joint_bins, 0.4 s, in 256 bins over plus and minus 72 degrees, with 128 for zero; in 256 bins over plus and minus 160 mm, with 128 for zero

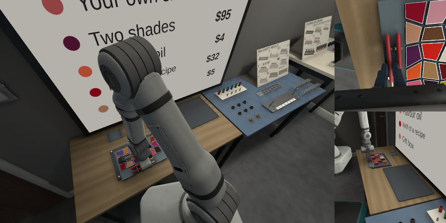R joints -39 35 142 5 3 106, 307 203 31, 0 0 -100, 95 32 0, 12. Torso joints 484. Base. Camera 1 137 774, 66 -11 -74, -17 -99 0

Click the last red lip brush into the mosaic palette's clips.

128 118 129 123 136 133 27 128 128 128 128
